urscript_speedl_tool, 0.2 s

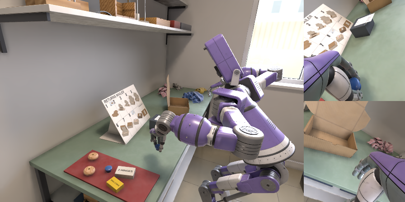R 550 460 1435, -1 100 -1, -80 0 60, 59, tips 15 10 124, 21 84 125, 4 84 125, -12 84 122. L 47 512 740, 0 100 0, 32 0 -95, 19, tips 15 -28 125, 24 -61 126, 7 -63 125, -10 -42 57. Base. Camera 1410, 1 34 94, 100 -2 0

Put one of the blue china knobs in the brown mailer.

speedl(in_tool([0.000, 0.000, 0.000, 0.00, 0.00, 0.00]), a=5) # right
rq_move(97) # right
set_thumb([0.000, 0.000, 0.000]) # right
set_index([0.000, 0.000, 0.000]) # right
set_middle([0.000, 0.000, 0.000]) # right
set_ring([0.000, 0.000, 0.000]) # right
speedl(in_tool([0.151, -0.187, -0.012, 0.01, 0.00, 0.07]), a=5) # left
rq_move(243) # left
set_thumb([0.000, 0.000, 0.000]) # left
set_index([0.000, 0.000, 0.000]) # left
set_middle([0.000, 0.000, 0.000]) # left
set_ring([0.000, 0.000, 0.000]) # left
set_base([0.000, 0.000, 0.00])
